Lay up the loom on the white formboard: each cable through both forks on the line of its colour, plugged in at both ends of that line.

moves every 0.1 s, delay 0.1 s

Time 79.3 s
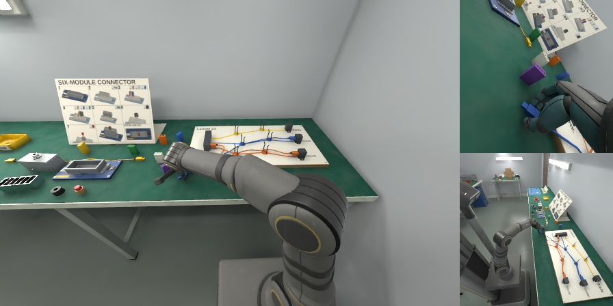C542 R454617348508600506452499587026t512521604i518558605m504559605e527554277

Rt500503500i500498500m500497500
Rt500505500i500495500m500494500
Rt500505500
Rt500505500i500495500m500494500
Rt500504500i500495500m500494500
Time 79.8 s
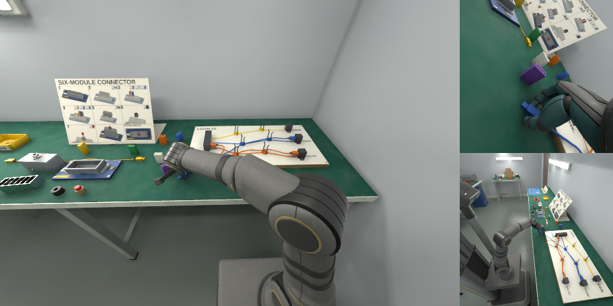C542 R454617348508600506452499587018t512524604i517555605m504554606e527554277

Rt500504500i500495500m500494500
Rt500499500i500495500m500499499
Rt500504499i500498499m500497498
Rt501512497i500494498m500495498
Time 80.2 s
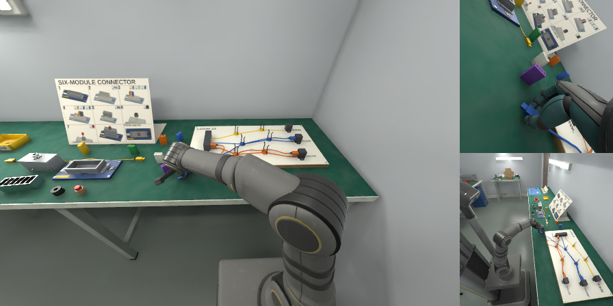C542 R454617348508600506452499587014t512524605i518551606m503551606e527554277

Rt502520493i500490496m500493497
Rt502522492i499488495m500493497
Rm501492497
hold
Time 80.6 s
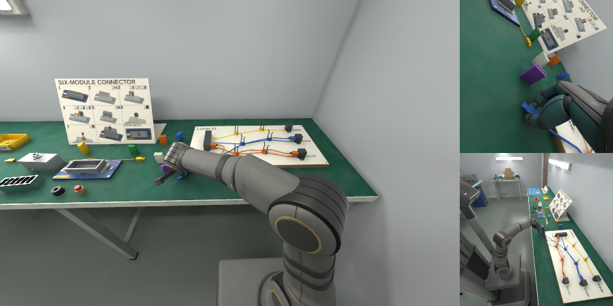C542 R454617348508600505452499587011t513527604i517550605m503550605e527554277

hold
hold
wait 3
R505489505499507507500
R509479510499514514500
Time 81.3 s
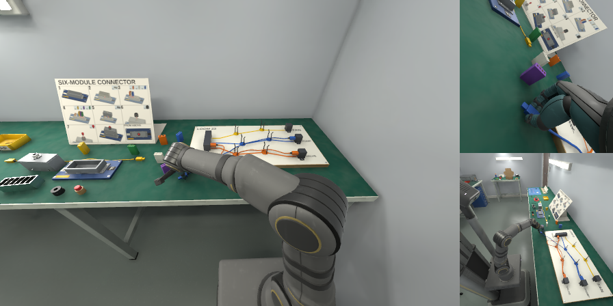C542 R454617348508600505452499587011t513527604i517550605m504550606e527554277

R513470515499520520500
R514468517500522523500
R516470520500524524500
R517474522500524525500
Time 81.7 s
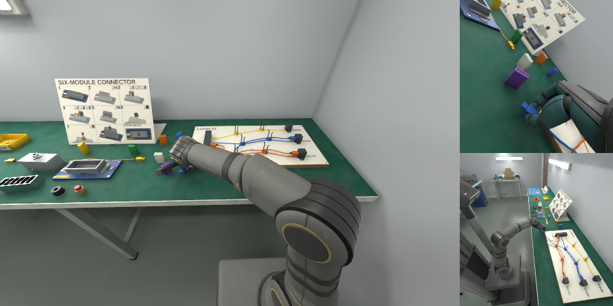C542 R457611351493600505467493594011t513527604i517550605m504550606e529553274

R519480526500524525500
R521485529500524525500
R522489531500524525500
R523491533500525525500
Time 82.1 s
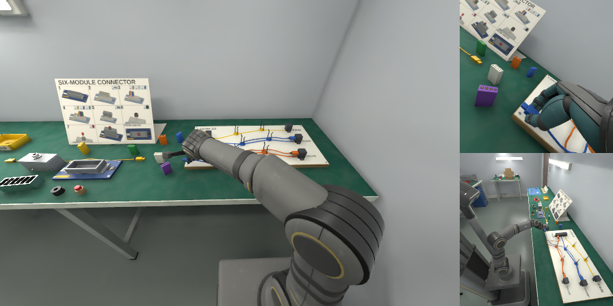C542 R460604358472596509490488599011t513527604i517550605m504550606e531552270

R525493534500524525500
R526494536499524524500
R530495540499521523500
R533496544498518520500
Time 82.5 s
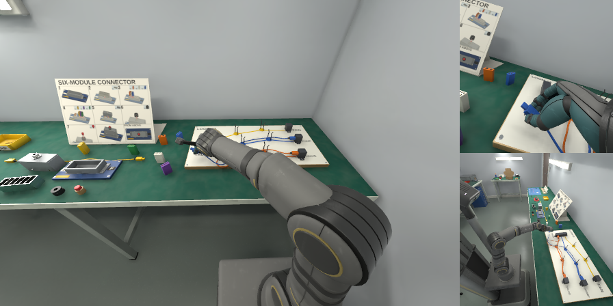C542 R466601367452586518518489598011t513527604i517550605m504550606e532552271

R536498545498512515500
R537501544497505508500
R537504542497497501500
R537506540496490495500
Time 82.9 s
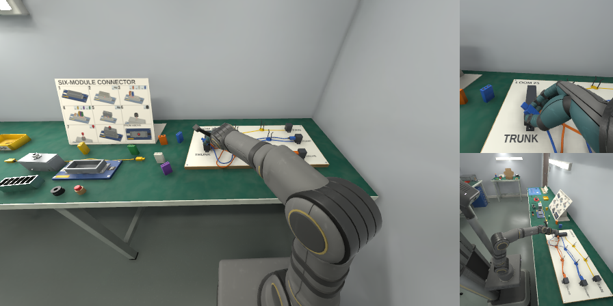C542 R476600382439575526537497593011t513527604i517550605m504550606e533553276

R536507538496485491500
R535506535496483490500e524517541
R527504525498486492500
R517502515499491496500
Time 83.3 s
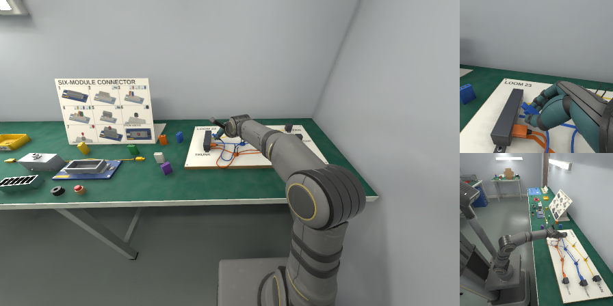C542 R487602393442580516526500597011t513527604i517550605m504550606e537556287

hold
hold
hold
hold
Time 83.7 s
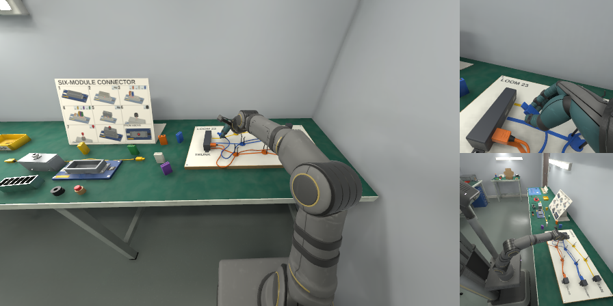C542 R491603396444582511518500598011t513527604i517550605m504550606e541558291

R497502502497497494500
R494506503495494489500
R491509504493491484500
R490510505492490482500
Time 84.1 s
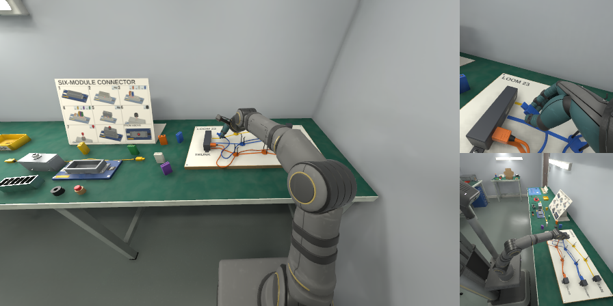C542 R490604397449586506515502599011t513527604i517550605m504550606e540559293

R489510505492489481500
R489511505492490481500
R488511503495493484500
R487510501498496489500
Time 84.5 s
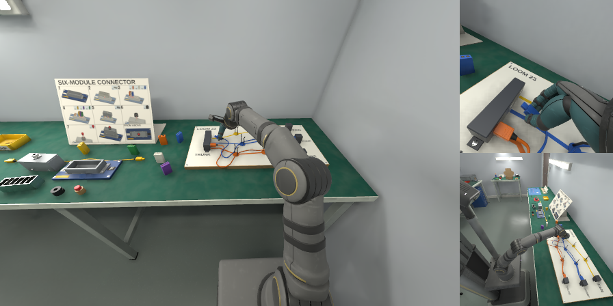C542 R488607397464593496506507600011t513527604i517550605m504550606e536565301

R488507500502499493500
R489504499504500496500
R492503499505501498500
R494502498505501499500
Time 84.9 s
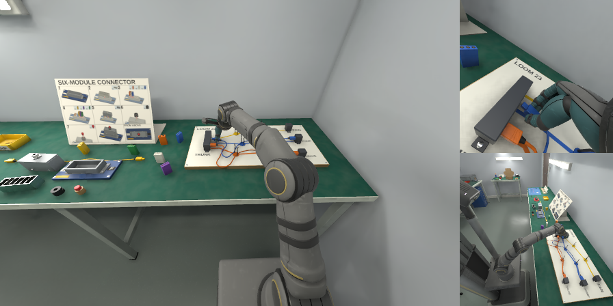C542 R484610398474596494504507600011t513527604i517550605m504550606e532567303

R495502497505501500500
R496502496505500500500
R496502496503499496500
R495500497501498493500
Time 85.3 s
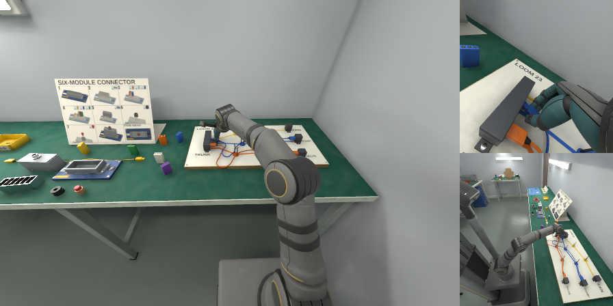C542 R483611397475597500505502600011t512527604i517550605m504550606e531565301

R493499500495497490500
R493497502491498489500
R493497501496499489500
R493496499505501491500
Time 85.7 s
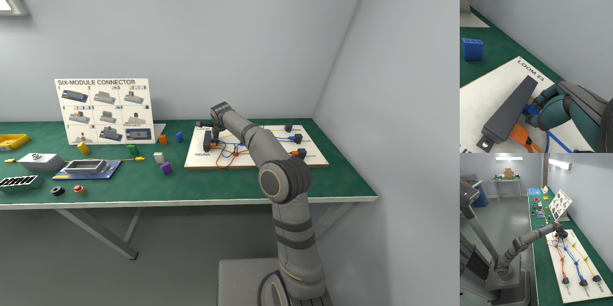C542 R482611397484599495503505600011t511527604i517550605m504550606e529567303

R494497497513501493500
R494498496516502496500i501489496m500491496
R494499498508501499500
R495499499499500500500
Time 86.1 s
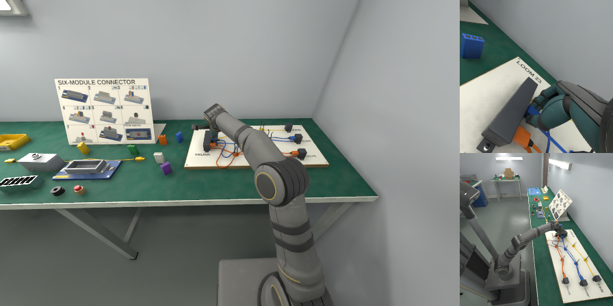C542 R482610397491600504505497600011t510527604i517550605m504551606e526566301

R495499500494500501500
Rt506520492
hold
hold
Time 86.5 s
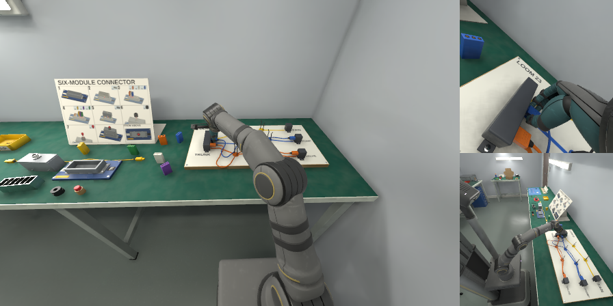C542 R481610397492600502506498600011t510527604i519550605m504551606e525567301

R496499499499499501500
hold
hold
Rt507520492m500490495
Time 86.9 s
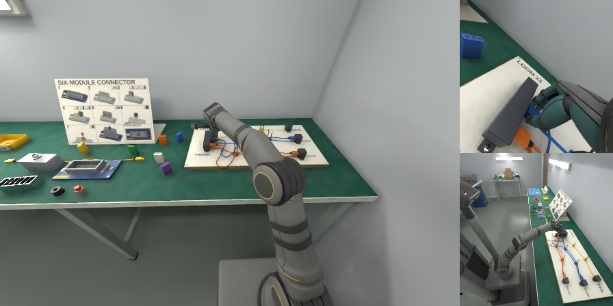C542 R481610397492600502505499600011t510527604i519550605m504551606e525567302

Rt506515495i499492497m500492496
R497500499t502505499i500497499m500497499
R499500500t499500500i500501500m500501500
R500500500t500499500i500501500m500502500
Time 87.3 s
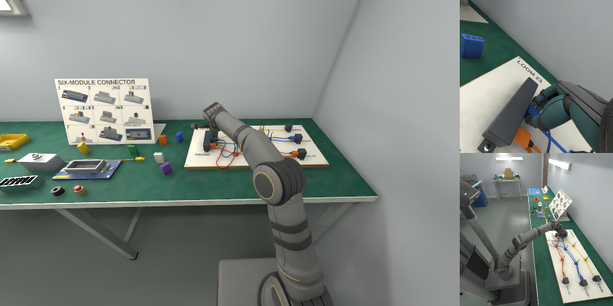C542 R481610397492600501505499600012t510526604i519550605m503551606e525567302

R503500501500501501500t501499500i500502500m501502500
R509499501500506502500t501498500i500502500m501502500
R516498501500513504500t501495500i500505500m500506500
R522498500500518505500t502495500
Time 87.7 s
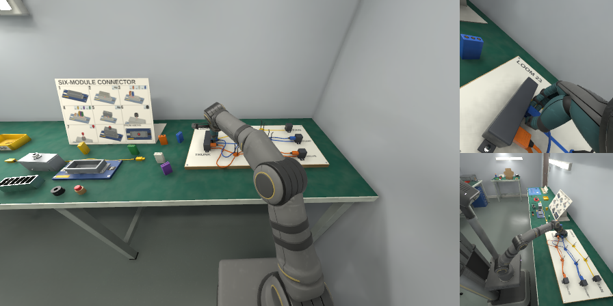C542 R482610397490600502508499600017t510524604i519553605m504554606e526567302

R524497500500520505500t502498500m500503499
R519498500500516504500i499502500
hold
hold
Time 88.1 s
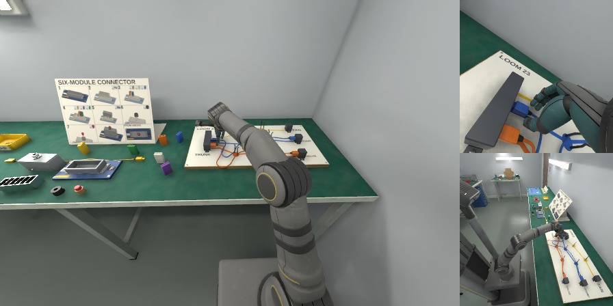C542 R488609397486599504526500597024t512521604i518557605m504558605e526565300

hold
Rm499500500
hold
Rt501503500i500498500m500497500
R500500500t501505500i500496500m500495500
Ri500496500m500495500
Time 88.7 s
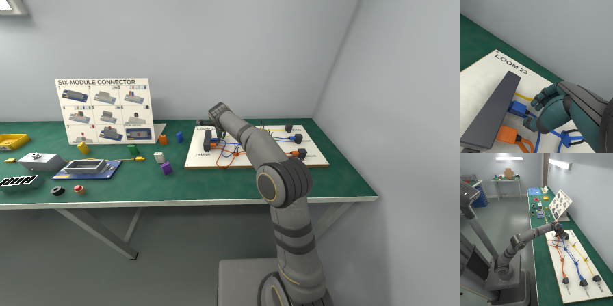C542 R489609397485599504528500596023t512522604i518557605m503557605e527565299

R499501500t500504500i500496500m500495500
R499501500t500504500i500496500m500495500
R498501500i500496500m500495500
R498500500t500504500i500496500m500495500
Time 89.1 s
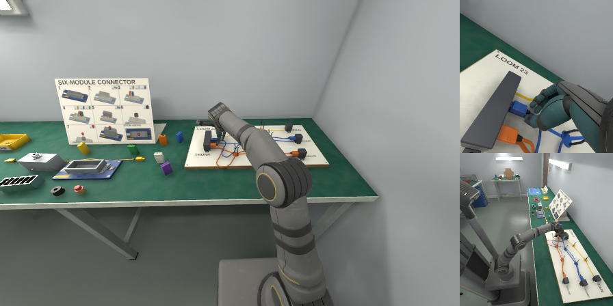C542 R489610397485599504528500596012t513527604i518552605m503551605e526565299

R497500500t500504500i500495500m500495500
R496500500t500499500i500495500m500494500
R494500500i500495500m500494499
R492500500i500495500m500493499
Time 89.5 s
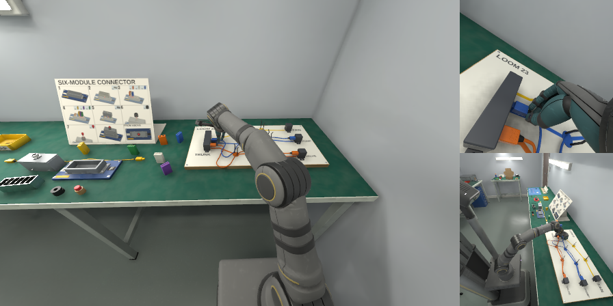C542 R488610397486599504528500596005t512529605i518547605m503547606e526565300

R489499499t501501500i500499500
R486499498t503512497i499493497m501495497
R485499497t505523492i499485493m501491495
R485500496t508531487i498480490m501489494
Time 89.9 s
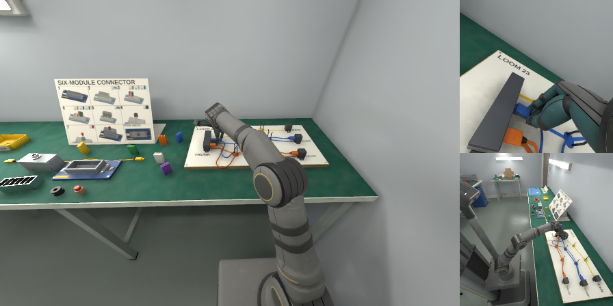C542 R486610397486599504528500596004t508527604i517545606m503543606e525566300

R485500497m501489494
R484500498i496480490m501488493
R484500500m499487493
R484500502
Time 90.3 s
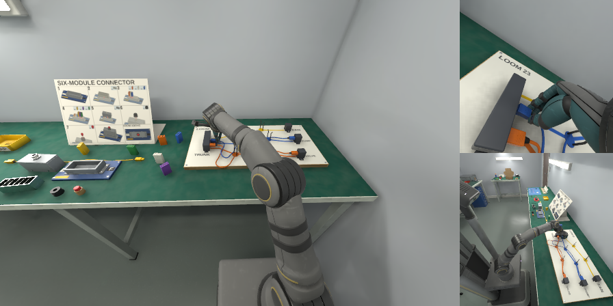C542 R485610397487599504529500596002t506530604i519545606m504544606e523566300

hold
hold
hold
R489501499
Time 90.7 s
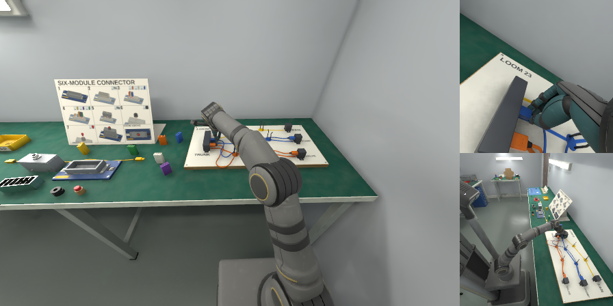C542 R483609398487599504529500596001t504530604i518544606m504544607e522567302

hold
hold
R493501499t511527488i498481490m500487493
R497501499t511516495i499491496m500497497
R502500500t510493501i500513501m499515500
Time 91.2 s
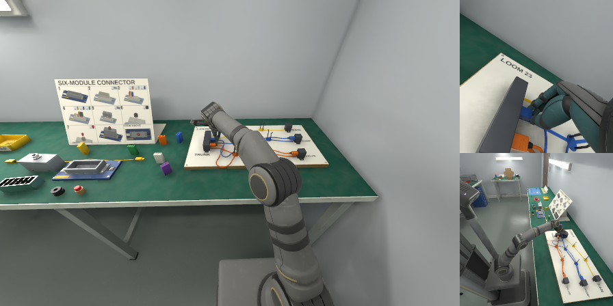C542 R483609398486599504529500596001t503531603i518544606m505544607e522568302

R506497499t508477501i501528500m498525499
R507478497500498500500t508473501i500526499m499525499
R506457490501497500500t510473500i499518498m499517499
R509444477504494505500t504488500i499506499
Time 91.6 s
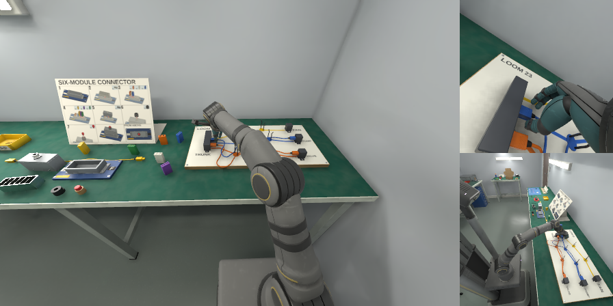C542 R485608398486599504528500596040t509514604i518567607m504566606e524566301

R511447462508490513500t501498500
R514461448511486519500
R516478438513484520500
R515490437509485508500t500502500
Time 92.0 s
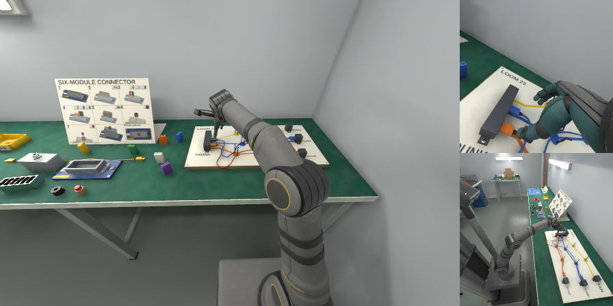C542 R487595391479598507522497598058t513503604i517573606m503574605e531558289

R513497441503488492500t500501500
R508500451497491477500
R504500461492493468500
R502500468491495464500
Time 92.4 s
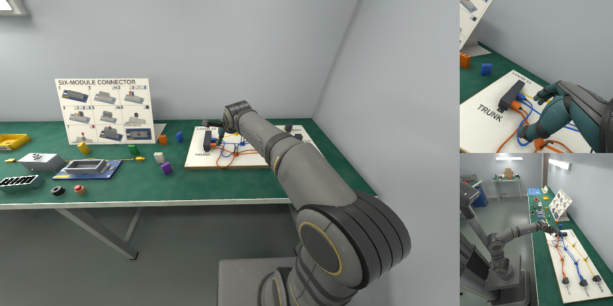C542 R490591372474596511505490599056t512505604i517573606m503574605e534551268

R502499474491497464500
R502499482494498473500
R502498490496499483500
hold
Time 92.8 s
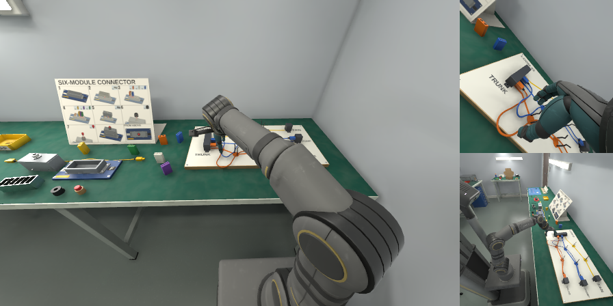C542 R492591363505600503499497600056t512505604i517573606m503574605e533551269

R501499499
hold
hold
hold
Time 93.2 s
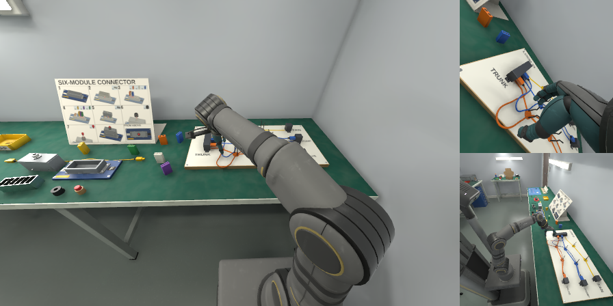C542 R492591361515599500498500600056t512505604i517573606m503574605e533552270

B501505500
B502514500
B504526500
B505536500
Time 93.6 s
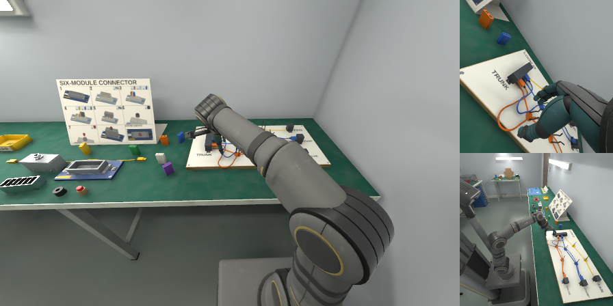C542 R492591361515599500498500600056t512505604i517573606m503574605e532552271

B507546500
B508554500
B510561500
B510565500
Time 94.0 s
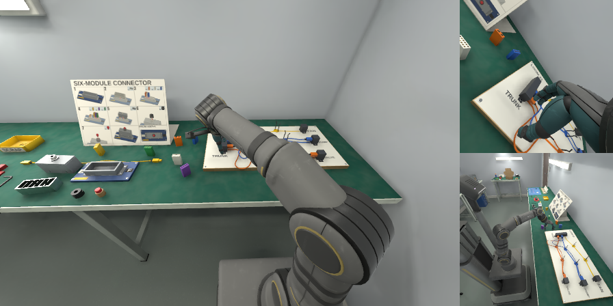C542 R492591361515599500498500600056t512505604i517573606m503574605e535552270

B511569499
B511572499
B511573500
B511571500
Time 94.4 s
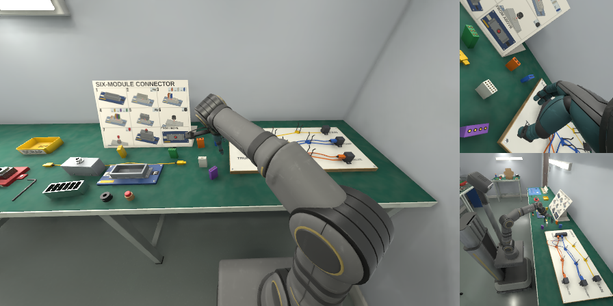C542 R492591361515599500498500600056t512505604i517573606m503574605e536552270

B510568500
B510563500
B508557500
B508549500
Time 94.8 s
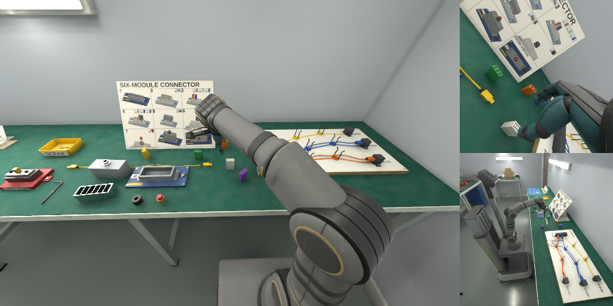C542 R492591361515599500498500600056t512505604i517573606m503574605e536551270

B506540499
B505531500
B503520500
B501509500
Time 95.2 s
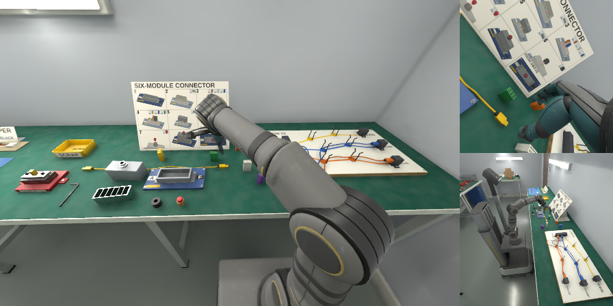C542 R493591361515599500498500600056t512505604i517573606m503574605e534551270

hold
hold
hold
hold
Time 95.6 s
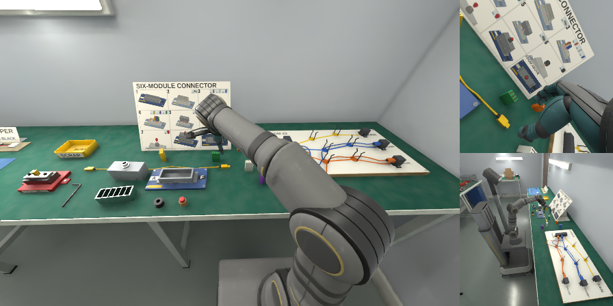C542 R492591361515599500498500600056t512505604i517573606m503574605e533552270

R503503500502501501500t500506500i500496500m500495500
R505508500504501503500t500511500i500490500m500489500
R507516499505501504500t500512500i500489500m500488500
R508524499505501504500t500511500i500489500m500489500
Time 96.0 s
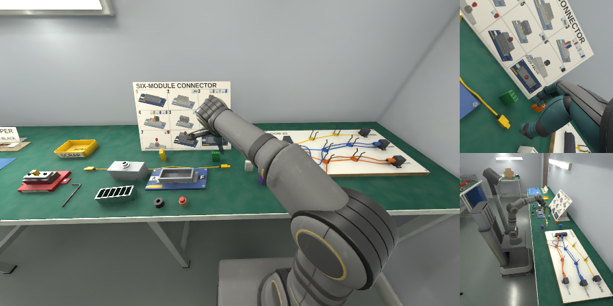C542 R493592361514599502499498600042t512512604i517567606m503566606e533551269

R508532499505502504500t501505499i500496499m500498499
R507537499505502503500t500499500i500497500m500498500
R506541499505501503500t500502500i500498500m500498500
R504542499504501503500t500508499i500493499m500496499
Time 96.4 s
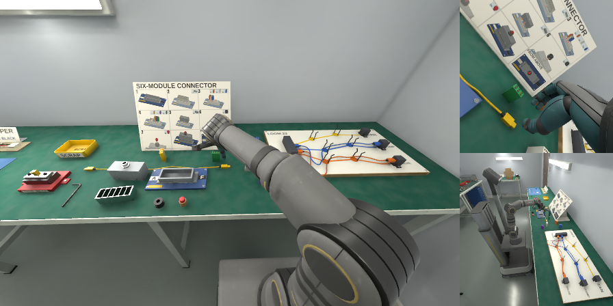C542 R495600361511599507500493600029t513519604i517560605m503561605e533551265

R502540500t500501500i500499500m500498500
R499536500t500503500i500497500m500498500
R496529500t500498501i500502501m500500501
R494522500
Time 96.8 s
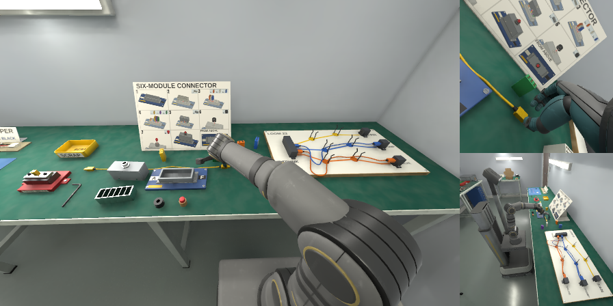C542 R495613361509599510501490599022t513522604i517556605m503557605e533551265

R495513500i500502500m500501500
hold
R499503500
hold
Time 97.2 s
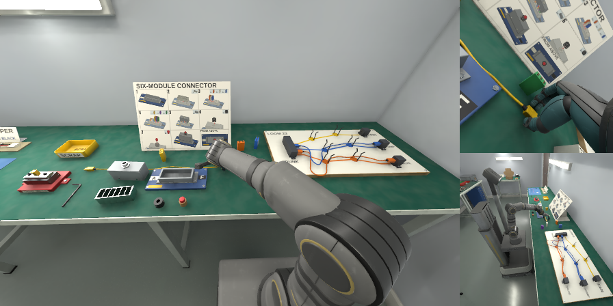C542 R494617361508599510501490599024t512521605i517558605m503558605e533551267

Rt501500500
hold
Rt501503500i500497500m500497500
Rt501505500i500495500m500495500
Ri500495500m500495500
Rt501505500i500494500m500495500
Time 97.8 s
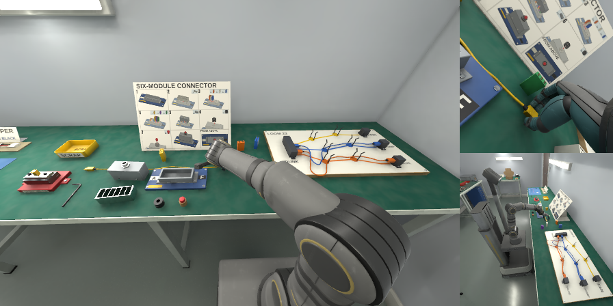C542 R493617361508599510501490599019t511523604i517554606m503554605e533551267

Rt501505500i500494500m500495500
Rt501505500i500494500m500495500
Rt502504499i500497499m500499499
R501502501t502512496i500493497m500497498
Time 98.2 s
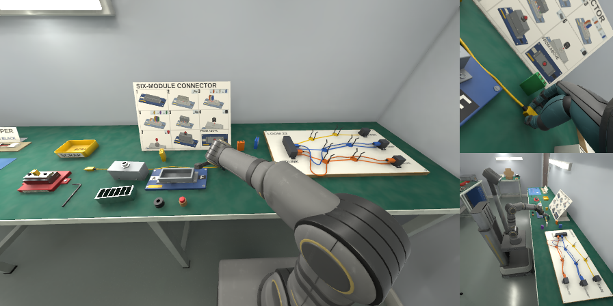C542 R493617361508599510501490599013t511525605i518550606m503551606e533551267

Rt503520493i499489495m500495497
Rt503521492i499487494m500494497
Rt503521492m501493497
Ri500487495
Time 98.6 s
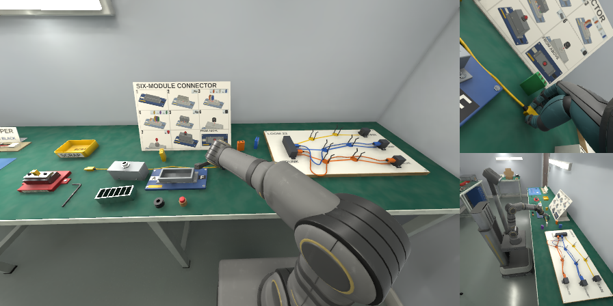C542 R493617361508599510501490599011t512526604i517549605m503550605e533551267

hold
hold
R501485501498500496500
R501470501497499492500
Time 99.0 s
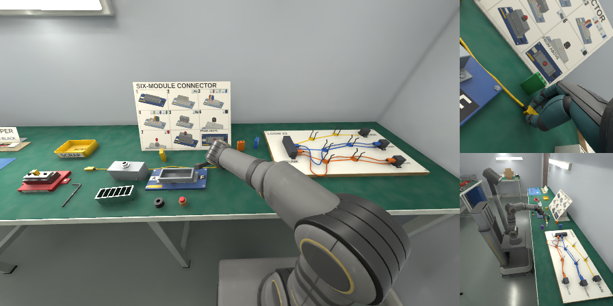C542 R493617361508599510501490599011t512527604i518549605m504551605e533551267

R503455501495499485500
R506449501494499480500
R509451500494499475500
R511456500495500473500
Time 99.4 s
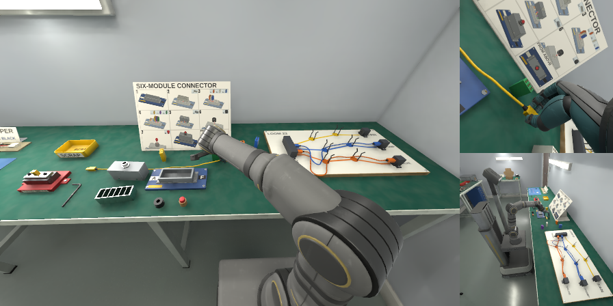C542 R495605361523597506499494600011t512527604i518549605m504551605e533551268

R514458500496500471500
R518458500497500471500
R523454500498500471500
R528449500500500471500
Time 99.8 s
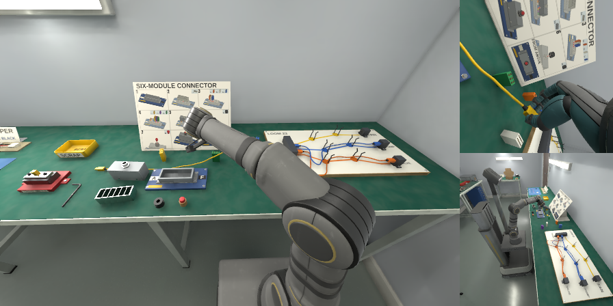C542 R500592361550587502498499600011t512527604i518549605m504551605e531552274

R532443500500501473500
R536439500501501476500
R539436499500501481500
R541435499500501486500
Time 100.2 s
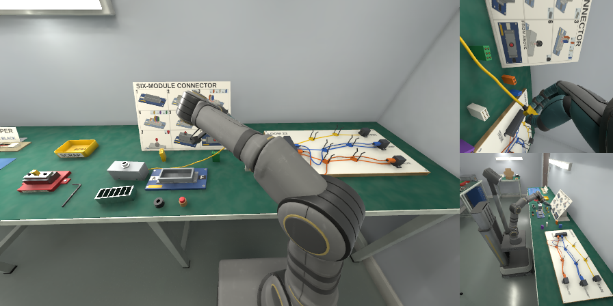C542 R509575361571570501498500600011t512527604i518549605m504551605e530553276

R542434499500501490500
R541437500500500493500
R531453500
R519472500
